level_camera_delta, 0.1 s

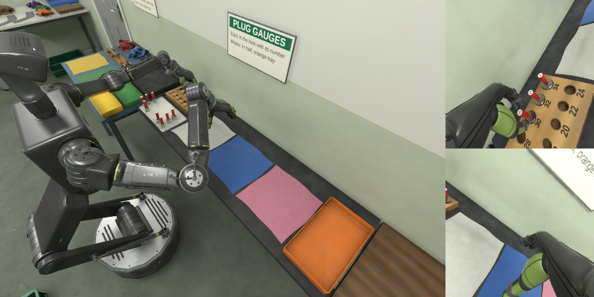R -23 616 701, 0 100 0, 77 0 64, 96, tips 15 -12 123, 21 106 124, 4 106 125, -13 107 122, -28 104 102. L -211 714 1100, 2 100 2, -98 2 -18, 27, tips 15 -26 125, 24 -68 125, 6 -68 126, -10 -40 66, -21 -39 60. Base. Camera 794, -1 75 66, 100 1 0

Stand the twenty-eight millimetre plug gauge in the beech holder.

R500500500500500500500 L500473497500500500501i500500500m500499500r500500500l500500500
